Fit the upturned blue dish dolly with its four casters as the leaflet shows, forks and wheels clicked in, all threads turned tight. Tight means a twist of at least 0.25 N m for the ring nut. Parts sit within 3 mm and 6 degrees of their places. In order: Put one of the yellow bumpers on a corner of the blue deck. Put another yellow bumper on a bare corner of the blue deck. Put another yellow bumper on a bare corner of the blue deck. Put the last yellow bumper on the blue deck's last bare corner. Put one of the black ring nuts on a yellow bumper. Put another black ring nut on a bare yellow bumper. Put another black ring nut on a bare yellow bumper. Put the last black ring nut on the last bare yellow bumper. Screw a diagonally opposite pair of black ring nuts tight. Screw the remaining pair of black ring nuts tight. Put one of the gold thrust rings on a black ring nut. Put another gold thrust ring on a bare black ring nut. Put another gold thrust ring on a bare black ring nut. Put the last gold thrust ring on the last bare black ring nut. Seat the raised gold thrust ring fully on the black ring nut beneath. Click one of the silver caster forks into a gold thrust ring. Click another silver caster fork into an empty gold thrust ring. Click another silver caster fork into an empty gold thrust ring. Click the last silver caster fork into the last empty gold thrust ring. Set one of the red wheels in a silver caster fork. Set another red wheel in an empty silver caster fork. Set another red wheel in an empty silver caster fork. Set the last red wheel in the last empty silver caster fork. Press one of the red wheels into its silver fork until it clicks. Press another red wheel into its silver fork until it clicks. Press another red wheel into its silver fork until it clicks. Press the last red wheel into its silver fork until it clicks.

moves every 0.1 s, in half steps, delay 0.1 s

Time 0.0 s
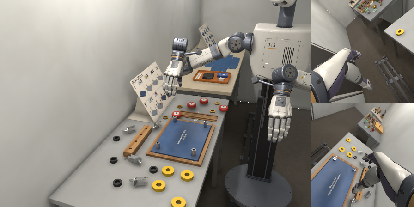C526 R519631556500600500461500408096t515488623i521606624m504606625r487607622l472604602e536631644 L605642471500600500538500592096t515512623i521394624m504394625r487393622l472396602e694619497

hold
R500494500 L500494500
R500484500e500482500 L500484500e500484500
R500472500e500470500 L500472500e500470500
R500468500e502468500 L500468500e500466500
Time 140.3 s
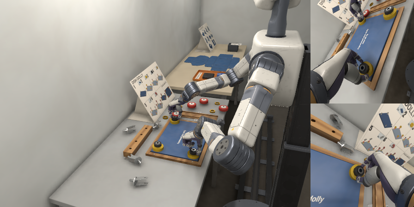C526 R520698606500600500423500563019t515523624i515570626m507545563r489542556l478542551e611650633 L537698520501600500557499418028t515483624i515423625m507456574r490459566l479460559e555632419

R493498491500618500500e429528390 L498500500500374502500
R495498493502594500500e439512413 L498502498498376500500e575614606
R493498493502552500500 L500502498498376500500
L502502500496400500500
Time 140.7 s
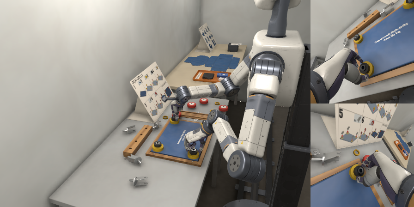C526 R520698605499600500484500599019t515523624i515570626m507545563r489542556l478542551e600657615 L537698520500600501599500485028t515483624i515423625m507456574r490459566l479460559e570653432

R494498497500504500500 L504502502496444500500
hold
hold
hold
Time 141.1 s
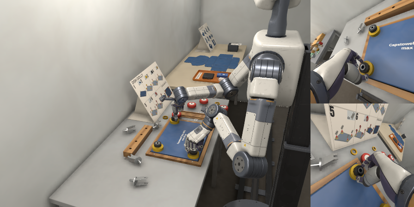C526 R520698605500600500492500600019t516523624i515570626m507545563r489542556l478542551e598657612 L537698520500600500596500529028t515483624i515423625m507456574r490459566l479460559e578663446

hold
hold
hold
L496502500
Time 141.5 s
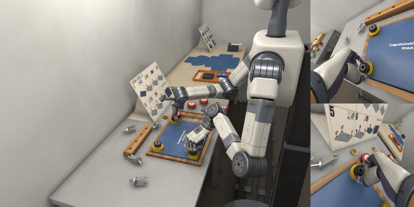C526 R520698605500600500492500600019t516523624i515570626m507545563r489542556l478542551e598657612 L537698520500600500596500529028t515483624i515423625m507456574r490459566l479460559e578663446

hold
hold
hold
R490498497t504512497i501488497 L498500500500504500500t500494500i500506500
R488498497t501504499i500496499 L498500500500514500500t500488500i500512500
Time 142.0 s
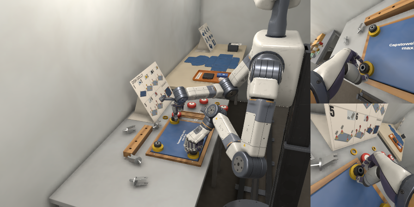C526 R520698605500600500492500600019t516523624i515570626m507545563r489542556l478542551e598657612 L537698520500600500596500529028t515483624i515423625m507456574r490459566l479460559e578663447

R486496497t500499500i500501500 L498500500500550500500e466464442
R488496497498492502500t501497500i501503500 L498502500500588500500t501492499i501508499m500500499r500500499
R490498497498458502500t502495500i501505500 L498502498500612498500t502480494i504520494m500500497r500500497l500500498
R496498498500420500500t502494500i501505500m500499505r500500503l500498503 L498502498500620498500t503467487i506531487
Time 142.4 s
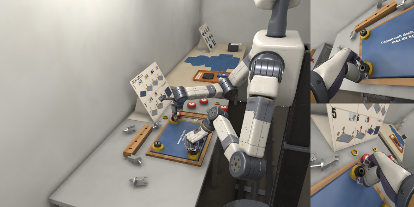C526 R518698605499600500489500599024t515521624i515574626m507545563r489542556l478542551e597656612 L537698520500600499600500491020t516478625i515430626m507456574r490459566l479460559e572658438

R502500500502398500500t500496500m500498507r500499504l500499503e556478594 L500500500502620500500t502465487i505531487m500500497r500500497l500500497e423384409
R502500500500392500500i500501500m500498508r501498507l500499504 L502500502502620500500t502462486i501533486m500500497r500500497
R500502502500394500500t499500500m499500506r500499504l501497504 L502500502502614498500t507463486m500500497l501500498
R500500500500400500500m499501505r500500504l501498504 L498500498500606498500t508463486m500500497r500500497l501499498
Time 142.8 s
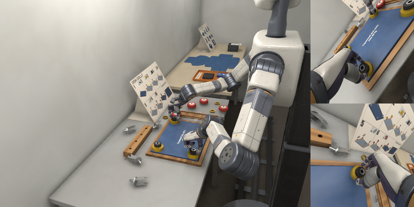C526 R518698605500600500431500573029t516516624i515577626m507542570r490541561l478541555e606653627 L537699520500600499564500423018t513477624i517431625m507456570r491460562l479460556e558637421

R500498500500420502500r500500502e533458568 L496498498502584498500m500500497l500499498
R500498498498446502500r500500502l501500502 L496498500502556500500m500500497r499500497l500500498
R500498500498466502500r500500502 L498500500502536500500m500500497l500500498
R500498500500474500500r500500502l500500501 L500500500502528500500
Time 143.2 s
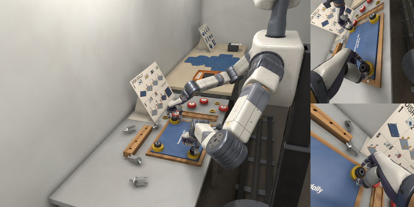C526 R518698604500600500405500532029t515516624i515577626m506544574r490541565l479539559e613645640 L537698520500600500517500401018t518476624i517431625m507456566r490460559l479460553e547623419

R500500500500474500500 L500500500500528498500t502464486m500500497r500499498l500499498
R500502500500474500500r500499501 L500500502500528498500
R500502500500476500500 L500500502500528500500
R500498502500476500500 L500498500500526500500
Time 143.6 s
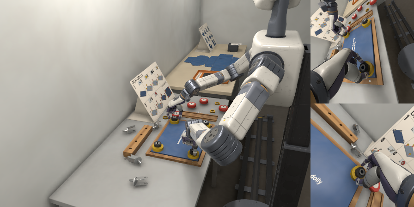C526 R518698604500600500401500515029t515516624i515577626m506544574r490540566l478539559e614642643 L537699520500600500499500400018t518476624i517431625m507456563r490459557l478459551e543620420

R500498502500470500500 L500500500500532500500m500499500r500498499l500499499e474482513
R500500500498454500500 L500500500500550500500
R500502498500436500500 L500500500500570500500
R500502500500424500500 L500500500500582500500
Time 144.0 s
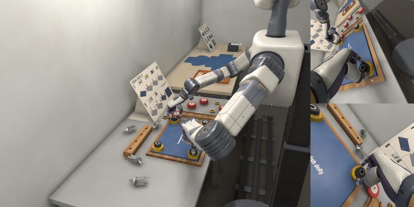C526 R518698604500600500400500493029t515516624i515577626m506544574r490540566l478539559e614639646 L537698520500600500475500403018t518476624i517430625m507455563r490457556l478458551e539618422

R500500500500420500500 L500498502500588498500
R500500502498418500500e463440526 L500498500502590498500
R498498502498430502500 L500498500502576498500
R498498502498450502500 L500498500500554500500e474504539
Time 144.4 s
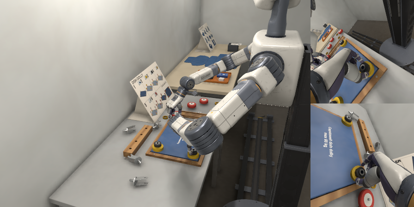C526 R519698604500600500417500444029t515516624i515577626m506544574r490540566l478539559e610629652 L537698520500600501427501431018t518476624i517430625m507455563r490457556l478458551e532619431

R500498498500466500500 L500498500500538500500
R502498498500472500500 L500498500500532500500
R502500500500474500500 L500498500500530500500
R500500500500472500500 L500498500500528500500
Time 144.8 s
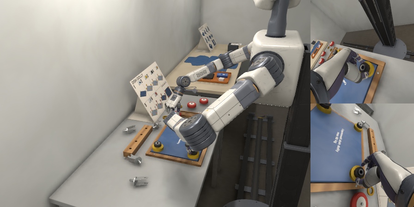C526 R518698605499600500432500426029t515516624i515577626m506544574r490540566l478539559e606626652 L537698520501600501412501453018t518476624i517430625m507455563r490457556l478458551e528620437

R500500500500472500500 L500498500500528500500
R500498498500472500500 L500498500500528500500
R500500500500458500500e471498487 L500498500500548500500
R500502500500428500500 L500500500500578500500e469502567
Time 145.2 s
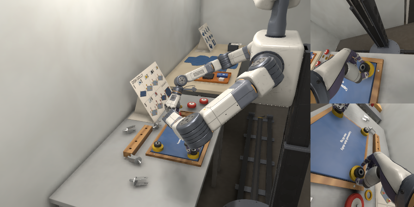C526 R518698604499600500447500415029t515516624i515577626m506544574r490540566l478539559e603627651 L537698520500600501405501470018t518476624i517430625m507455563r490457556l478458551e526621442

R498500500500424500500 L500500500500606500500
R498498498498452500500 L500498500500616500500
R500498500500484500500 L500498500498604500500e471494583
L500498500498580502500e475484568
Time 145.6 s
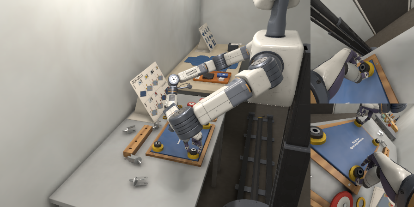C526 R518698604500600499482499402029t515516624i515577626m506544574r490540566l478539559e595627646 L537699520501600501407501536018t517476624i517430625m507455563r490457556l478458551e520621456

L500498500500560502500
L500498500500550500500
L498498500500548500500
L498498500500548500500
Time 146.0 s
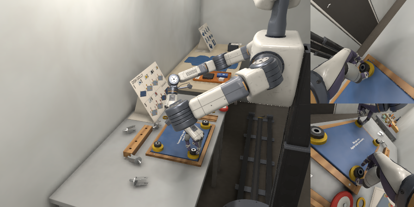C526 R518698604500600500483499401029t515516624i515577626m506544574r490540566l478539559e595627646 L537699520501600500429500570018t517476624i517430625m507455563r490457556l478458551e517619466

L500498500500548500500e491488531
L500498500500548500500
L498498500500548500500
L498498500500548502500t499465486
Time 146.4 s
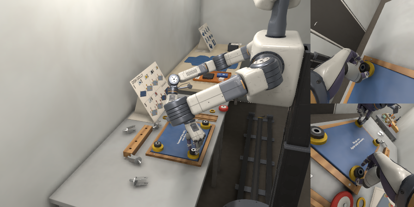C526 R518698604500600500483500402029t515516624i515577626m506544574r490540566l478539559e595627646 L537699520501600500454500589018t519476624i517430625m507455563r490457556l478458551e515618472

R500500500 L498498500500548502500
L498498500500548502500
L498498500500544500500
L496498500500532500500
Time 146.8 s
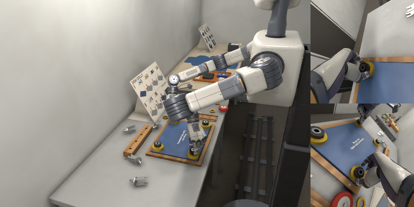C526 R518698604500600500483500402029t515516624i515577626m506544574r490540566l478539559e595627646 L537699520501600500487500599017t522475624i515430625m507455563r490457556l478458551e515616477

L496498500500522500500t494466487i505535485
L496498500500518502500
L500500500500500500500
L500500500t491466487
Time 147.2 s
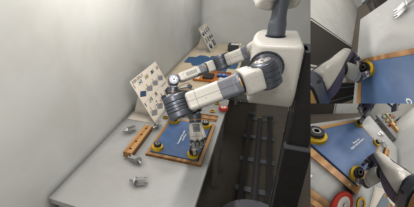C526 R518698604500600500483500402029t515516624i515577626m506544574r490540566l478539559e595627646 L537699520501600500497500600017t524475624i515430625m507455563r490457556l478458551e514616478

hold
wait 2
L500500500500506500500t490466486
L500500500500510500500
L502500500500516500500e497490512
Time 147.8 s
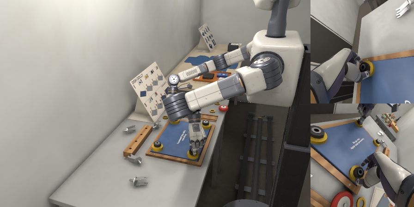C526 R518698604500600500483500402029t515516624i515577626m506544574r490540566l478539559e595627646 L537699520501600500494500600017t522475624i515430625m507455563r490457556l478458551e514616478

L502500500500518500500
L500500500500498500500t488466486i505536484
hold
hold
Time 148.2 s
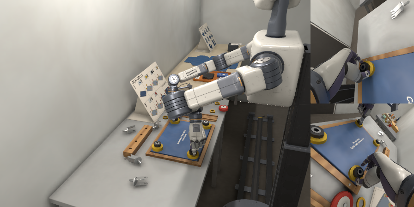C526 R518698604500600500483500402029t515516624i515577626m506544574r490540566l478539559e595627646 L537699520501600500499500600017t522475624i515430625m507455563r490457556l478458551e514615479

hold
Lt488466486
Rt500506500i500494500
R506502505500504500500t500512500i500488500
R509502507500514500500t500502500i500493500
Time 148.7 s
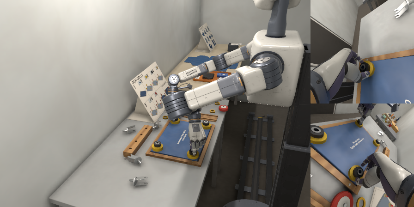C526 R519698605500600500482500402024t515519624i515572626m506544574r490540566l478539559e595627646 L537699520501600500495500600017t521475624i516430625m507455563r490457556l478458551e514615478

R507504507500544500500t501507499i501494498m500500499r500500499
R504502502500576500500t503518495i503483494m500500497r500500497l501501498 Lt487466486
R504502504500592500500t503531490i504471489
R504500502500592500500t504531489i504469488m500500497r500500497l501501497e555498528
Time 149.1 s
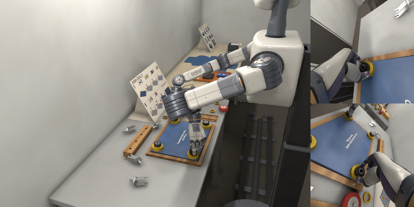C526 R519699605500600500452500413019t514523624i516570625m506544572r490540565l479539558e601627649 L537699520501600500495500600017t520475624i516430625m507455563r490457556l478458551e514615478

R502500500500586500500t505533488i505466486m500500497r500500497e551518511
R500500500500584500500m500500497l500500498
R502500500500584500500m500500497r500500497l500500498
R500500500500590500500m500500497r500500497l500500498
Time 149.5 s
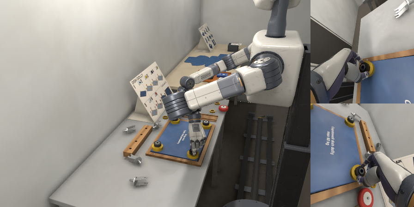C526 R520699605500600500412500452017t514524624i514570625m506544569r490540562l479540555e611629652 L537699520501600500495500600018t519475624i516430625m507455563r490457556l478458551e514615478

R500500500502592502500
R500498502502582502500t504533488m500500497r500501497l500501498
R500498502502566502500
R500498502500554500500
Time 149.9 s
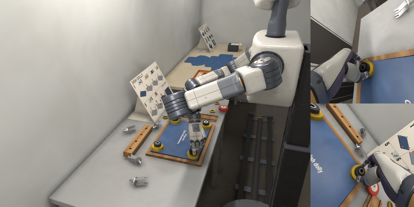C526 R520699605500600500400500504017t514524624i514570625m506544565r490540558l478540553e615639647 L537699520501600500495500600018t519475624i516430625m507455563r490457556l478458551e514615478

R500498502500550500500m500501498r500501499l500501498
R500498502502550500500
R500498500502550500500
R500498500502548500500r500501499
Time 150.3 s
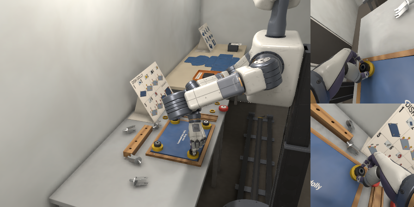C526 R520699605500600500408500540018t514524624i515569625m506545563r490541557l478542551e614647639 L537699520501600500495500600018t519475624i516430625m507455563r490457556l478458551e514615478

R500498500500548500500
R500498502500548500500
R500498502502548500500
R502498502502538500500
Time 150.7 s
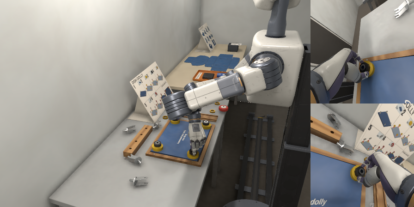C526 R519699605500600500423500564018t512524624i515569624m506545563r490542556l478542551e612651633 L537699520501600500495500600018t519475624i516430625m507455563r490457556l478458551e514615478

R502498502502526500500
R502498502500518500500t510534488r499501499
R502498500500516498500
R502498500500518500500
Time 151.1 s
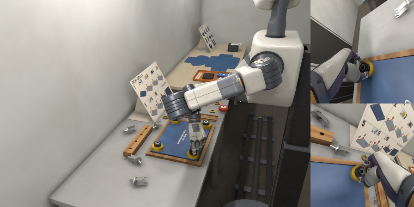C526 R519699605499600500435500576018t509524624i515569625m506545563r490543556l478542551e609654628 L537699520501600500495500600018t518475624i516430625m507455563r490457556l478458551e514615478

R502498500502518500500t511534487i505468487
R502498500502518500500
R502498500500516498500
R502498500500516500500t513534487e489500491
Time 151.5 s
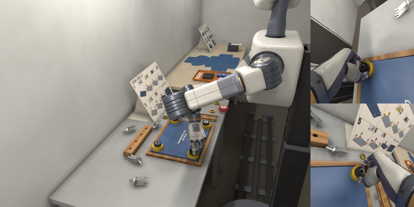C526 R519699605500600501443499582018t509524623i518569625m506545563r490543556l478542551e607655625 L537699520501600500495500600018t518475624i516430625m507455563r490457556l478458551e514615478

R502498500500518500500
R502498500500518500500t515535487
R502498500500518500500
R502498500500518500500
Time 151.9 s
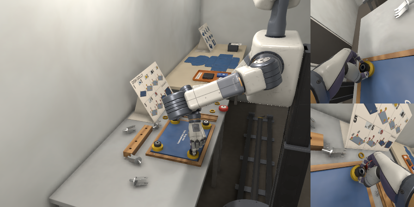C526 R519699605500600501452499588018t509524623i518568625m506545563r490543556l478542551e606655623 L537699520501600500495500600018t518475624i516430625m507455563r490457556l478458551e514615478

R502498500500518500500t516535486
R502500500500496500500 L500500500500500500500
Rt518535486
hold
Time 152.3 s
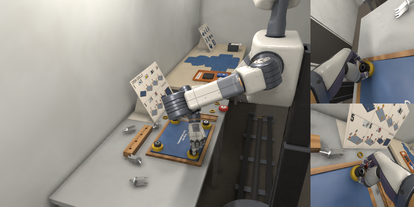C526 R520699605499600501455499589018t509524623i518568625m506545563r490543556l478542551e605656621 L537699520501600500493500600018t518475624i516430625m507455563r490457556l478458551e514615478

hold
hold
Lt494477493i503525492
Rt517535486i502468487 Lt498494499i501506499
Lt500502500i500498500
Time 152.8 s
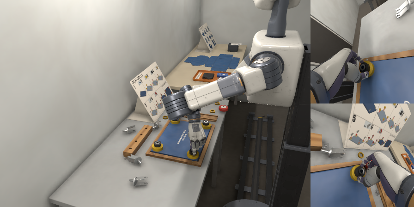C526 R520699606499600501453499588018t511524624i518569625m506545563r490543556l478542551e606655622 L537699520501600500493500600019t519476624i516430625m507455563r490457556l478458551e514615478

Rt518536485 Lt499503500i500496500
L500500500t498508500i500494500m500500501r500500501l500500501
Lt497507500i499493500m500501505r500502504l500502504
Lt497505500i499497500m500500506r500501504l501503504
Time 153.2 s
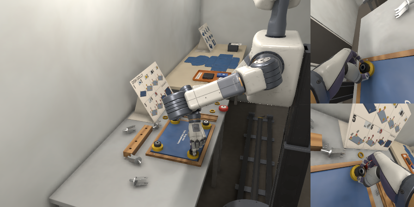C526 R520699606499600501453499588018t512524624i518569625m506545563r490543556l478542551e606655622 L537699520501600500494500600026t518481625i516425626m507455563r490457556l478458551e514615478

Rt518536485 Lt498501500i499500500m500500506r500502507l500501503
Lt499499500m499500506l501502503
Lr500500504l501502503
Lm500501504r500500502l501502503
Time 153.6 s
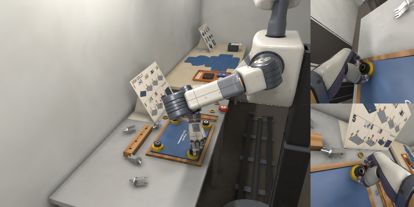C526 R520699606499600501453499588018t512524624i518569625m506545563r490543556l478542551e606655622 L537699520501600500495500600029t515483625i515423626m506456572r490460564l479461556e514615478

Lr500500502l500500502
hold
Ll500499501
Ll500499501
hold
L500500498l500500501
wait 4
Le510524485
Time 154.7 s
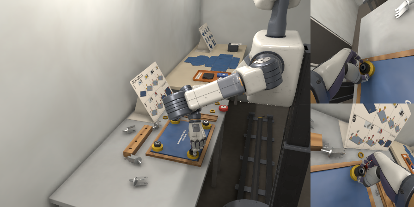C526 R520699605499600501453499588018t512524624i518569625m506545563r490543556l478542551e606655622 L537699520501600500495500600028t515483625i515424626m507456574r490460566l478461559e514615478

Le519544474
Le525556468
R498500500 L500500500e525552472
Le518536482
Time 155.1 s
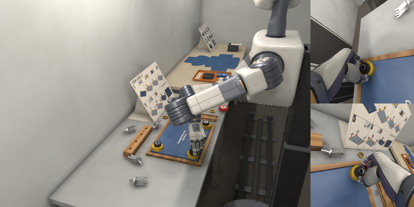C526 R520699605499600501453499588018t512524624i518569625m506545563r490543556l478542551e606655622 L537698520501600500495500600028t515483625i515424626m507456574r490460566l478461559e517621474

hold
hold
hold
Rt515531489i502470489 L496474502500492500500e488474503
